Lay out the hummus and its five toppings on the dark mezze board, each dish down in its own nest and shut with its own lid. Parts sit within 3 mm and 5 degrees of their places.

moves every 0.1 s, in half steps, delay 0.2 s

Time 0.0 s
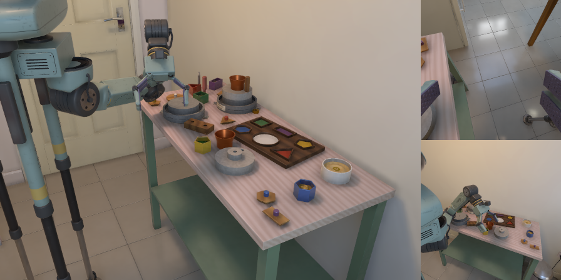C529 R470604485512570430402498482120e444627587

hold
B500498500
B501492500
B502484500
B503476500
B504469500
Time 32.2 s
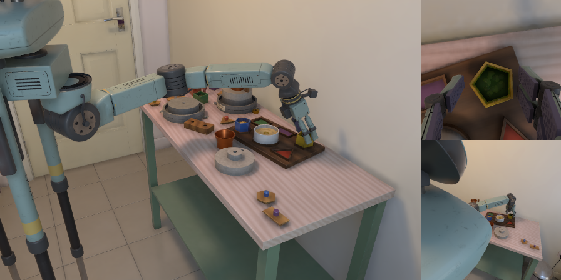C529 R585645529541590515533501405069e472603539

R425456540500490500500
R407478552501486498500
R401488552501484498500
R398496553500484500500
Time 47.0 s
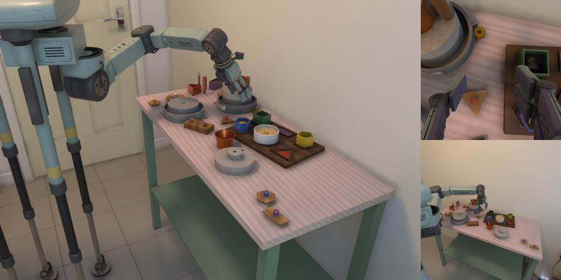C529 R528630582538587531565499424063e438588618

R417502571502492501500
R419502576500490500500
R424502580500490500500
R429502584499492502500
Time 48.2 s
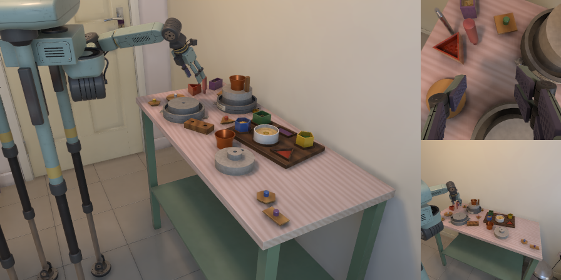C529 R484630634532587538577500436063e379597625

R472536590502494501500
R480548569502496501500
R488546543
R495534518
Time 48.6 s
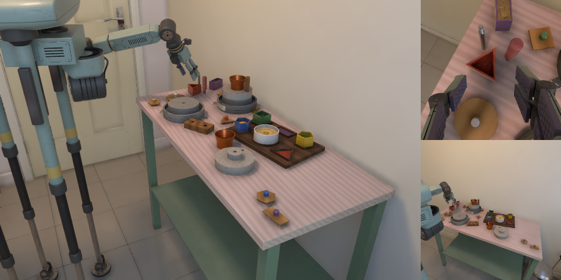C529 R478634652530587539579500439063e372602623

R499518502
R501508498500498500500
hold
hold
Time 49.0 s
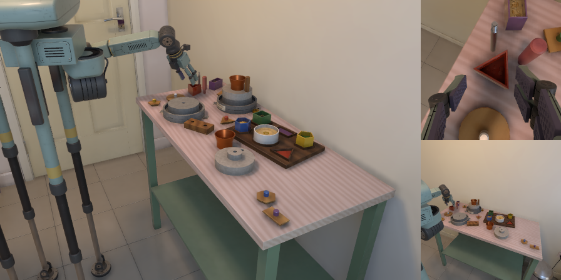C529 R477642658530587540580500440063e370606623

R504510506
R508522512
R511532515
R512532513
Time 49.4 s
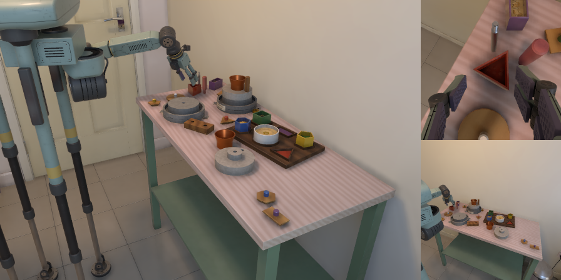C529 R477643658530587540580500441063e370607623

R508526512
R507518509
R505516508
R506516507
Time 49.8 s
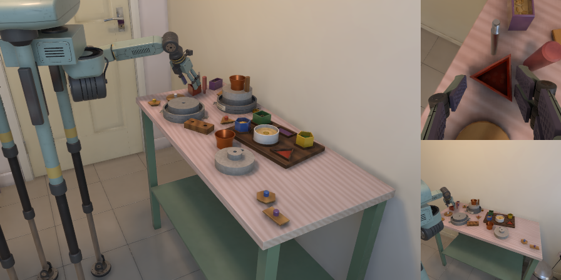C529 R479649661530587540580500441063e373610624

R506516507
R504514506
R503510503
hold
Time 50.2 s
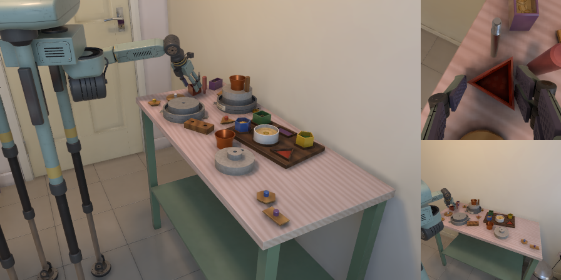C529 R481653663530587540580500441063e374611624

hold
R500498500500500500487
hold
hold
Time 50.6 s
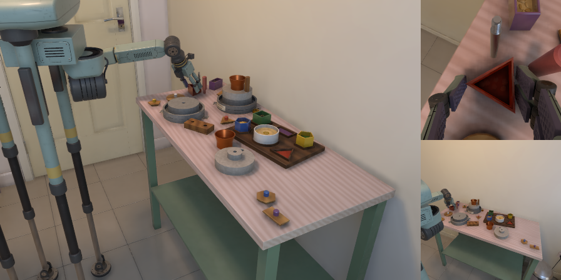C529 R481654663530587540580500440063e374612624

hold
hold
hold
R500500500500500500490
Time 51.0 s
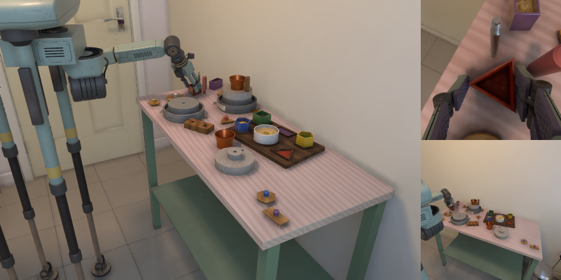C529 R481653663530587540580500440056e374612624

hold
hold
hold
hold
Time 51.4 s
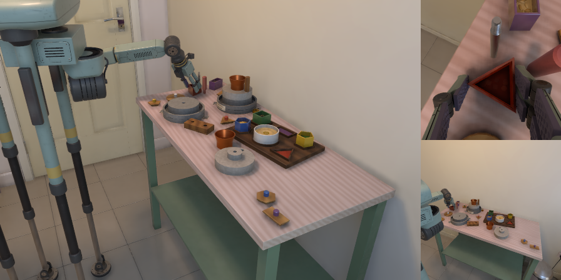C529 R481653663530587540580500440056e374612624

hold
R495488496
R490474488
R481446476
R476428461
R482420442500502500500
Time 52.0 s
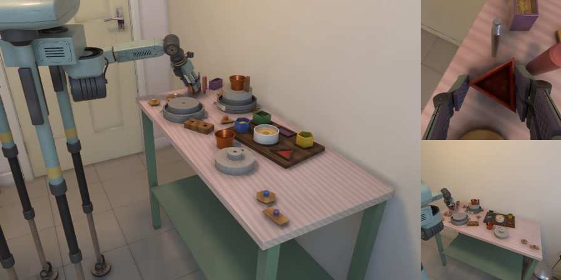C529 R480651662530587540580500440056e373611624

R495428423500506500500
R514450407500514500500
R529470396499524502500
R541488394499532502500
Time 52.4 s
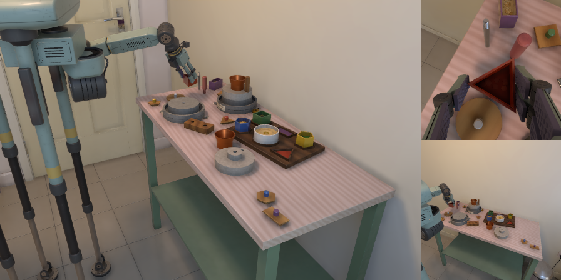C529 R477636651531586540579500439056e370603623

R546496396500536500500
R550500397498538499500
R552500398498540499500
R556500397498540499500e559510514
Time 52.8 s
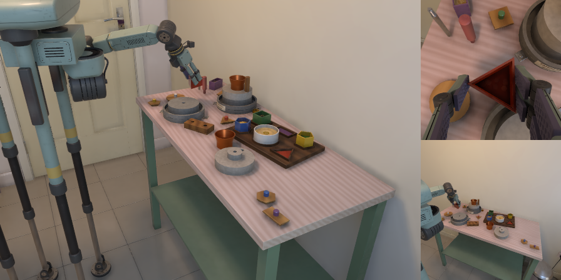C529 R484632629538586533565501424056e374600624

R557500402500540500500
R559500401500540500500
R561500403500540500500
R562500404498540499500
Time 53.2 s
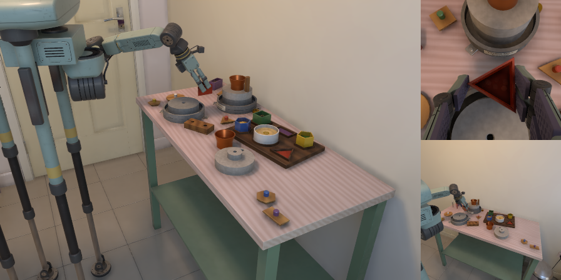C529 R495632608545587521542500409056e386601627

R564500405498540499500
R565500407499540497500
R567500410501538498500
R568500411500538500500
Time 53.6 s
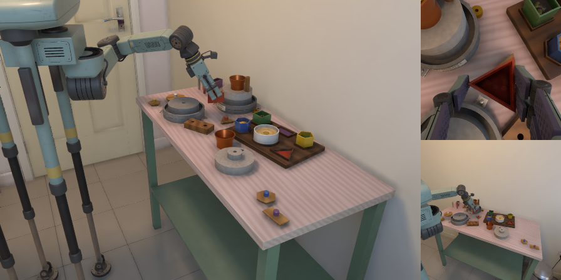C529 R506632591549587509517500402056e402601628

R568500412500538500500
R570498413498540499500
R572498412499540497500
R571500414499538497500
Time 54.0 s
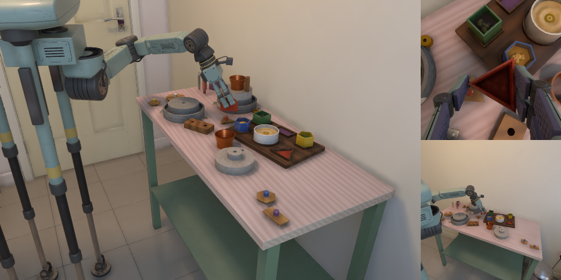C529 R522632569549587494486500401056e422600626

R571500414499538497500
R571500416500538500500
R571500414500540500500
R571500416501538498500
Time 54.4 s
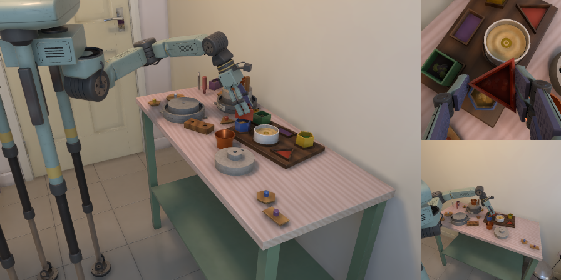C529 R537632551545587480459500409056e441601619

R571502416499536497500
R571508414499536497500
R569518419499534497500
R563532425501528498500
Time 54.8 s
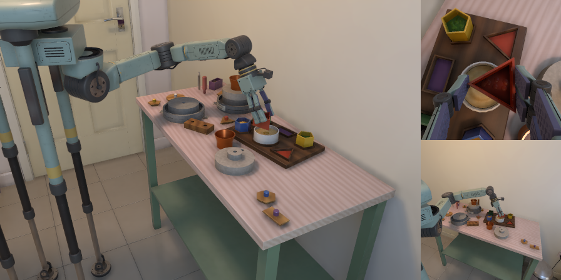C529 R550632535539587469438500422056e460602606

R551546438501518498500
R531546465
R514536486498502499500
R504518501
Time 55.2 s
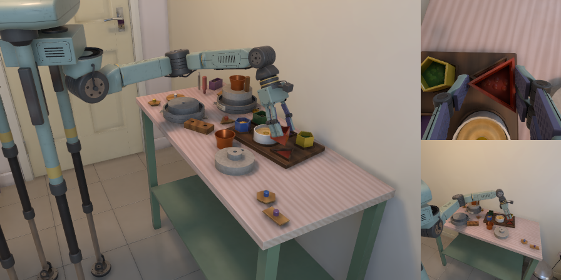C529 R565639517530587461421500439056e474605591

hold
hold
hold
R500508500
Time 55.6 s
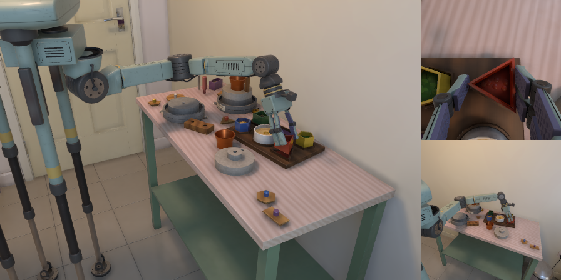C529 R567644515530586460420500440056e475607590

R498516499
R498520499
R499516502
R500514500
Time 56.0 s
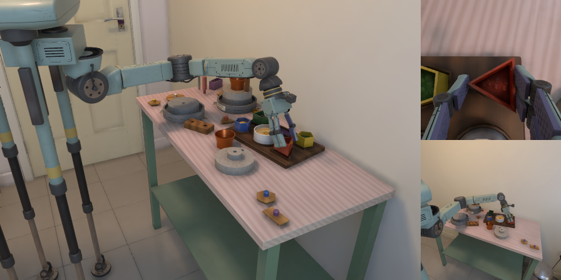C529 R567646515530587460420500440056e475608590

R500512500
R500508500
hold
hold
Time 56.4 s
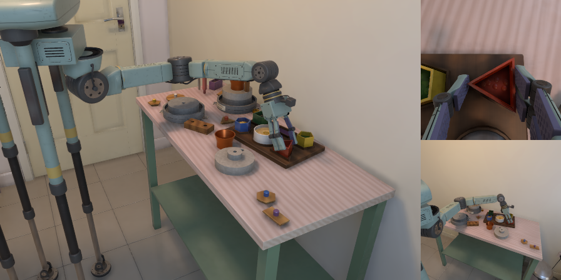C529 R567649515530586460420500440056e474610590

R500502500502500501515
hold
hold
hold
hold
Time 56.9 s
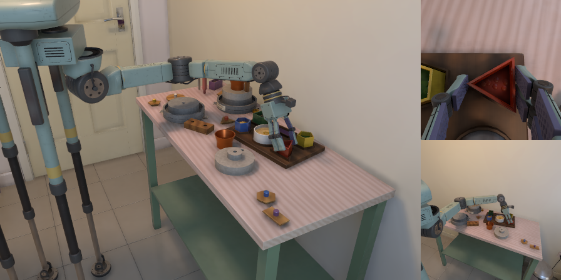C529 R567649515530587461420500440061e475610590

hold
R500492500
R500478500
R500454500
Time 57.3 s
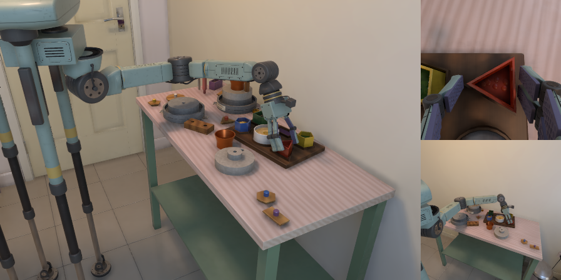C529 R567649515530587461420500440071e475610590

R500426500
R498404506500496500483
R495394518500492500500
R488400538500486500500e486450514
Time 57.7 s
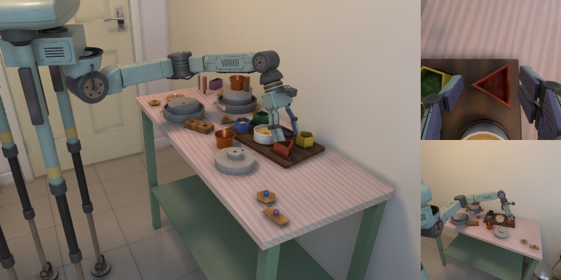C529 R567638516530587461420500439071e475605589

R479414560501480503500e471456530
R472434579501474503500e459466544
R467454597502468501500e449474555
R464476606502466501500
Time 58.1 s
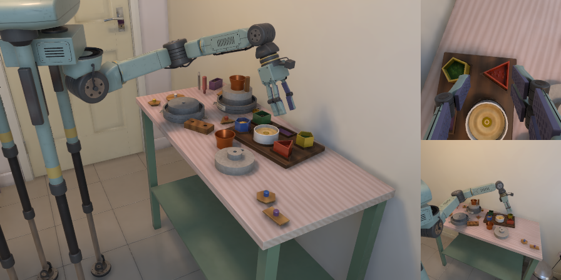C529 R564620523533587464426500432054e472595592

R466490607501468503500
R465496609500466504500
R464500606500466504500
R463502608503468503500
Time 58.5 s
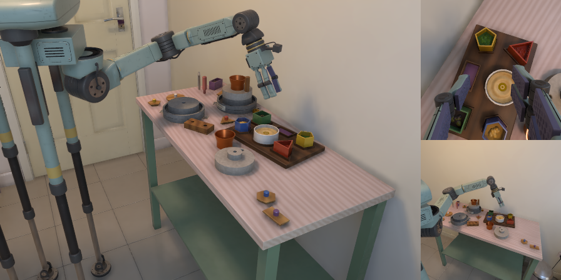C529 R556613547541588475447500415054e460591604

R462502610503468503500
R463500608501466503500
R462500610501466503500
R461500607501468503500
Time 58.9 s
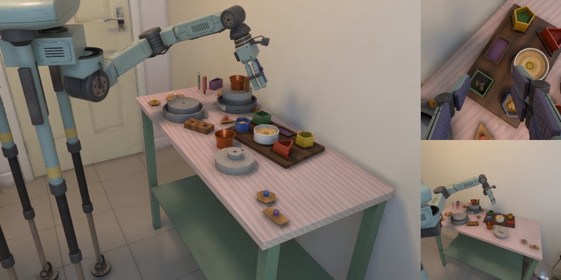C529 R548613569544589486469500405054e447589614

R463500608500468504500
R462500610500466504500
R462500610501466503500e451498517
R462500610501466503500e456502515
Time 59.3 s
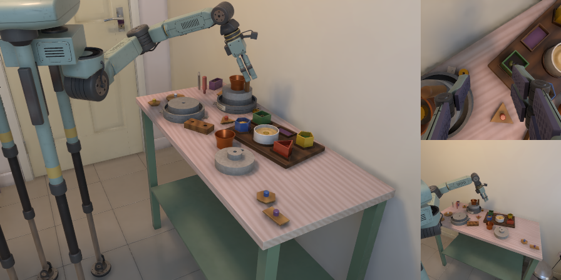C529 R542613589545589495489500401054e434588620

R462500610499466502500
R461500607499466504500
R461500607500466504500
R463500608501466503500
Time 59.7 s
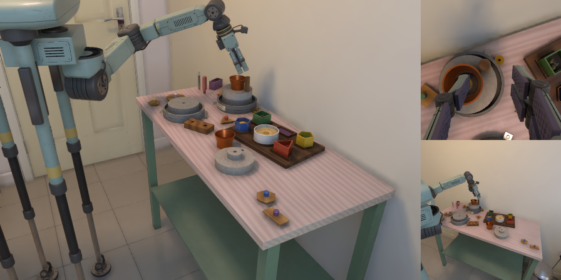C529 R533613614543590507516500401054e424588624

R463500608501468503500
R460500609499466502500
R462500605499466502500
R461502607499466502500
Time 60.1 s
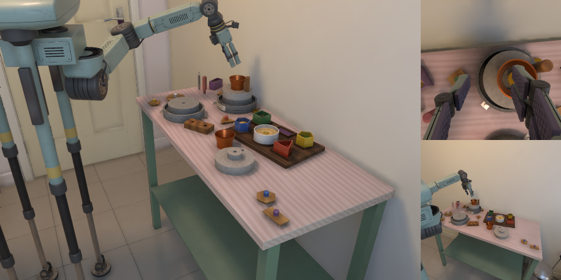C529 R525613637538591516539500408054e417587625

R464506606501468503500
R464516606501466503500
R463532602499466502500
R468554590499468502500
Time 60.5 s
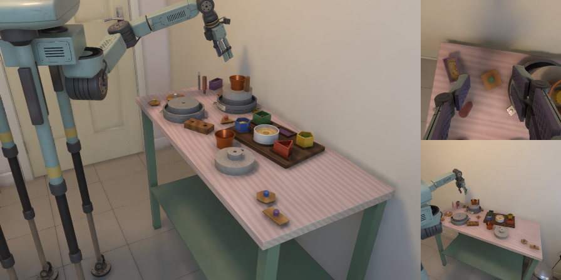C529 R518614657533592523558500419054e414586625

R474576574499472502500
R482592553499476502500
R490596531500484500500
R494584515502490501500
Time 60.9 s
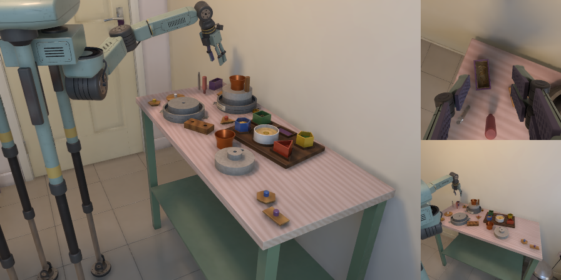C529 R510626677524593529576500436054e414590626

R498560506
R499530502500498500500
R498512499
hold
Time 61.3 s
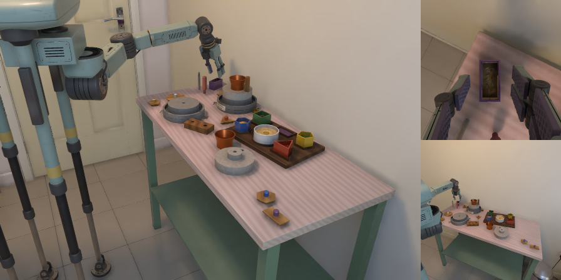C529 R509642680522593531581500441054e413597627

hold
hold
R502508501497500501500
R503520503494500504500
R503542503493500506500
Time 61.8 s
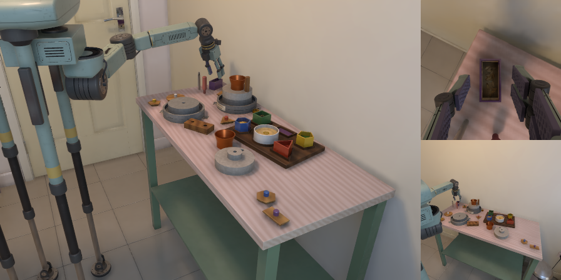C529 R509642680522593530581500441054e413598627

R501552503494500504492
R502548501
R502530501
R500516500
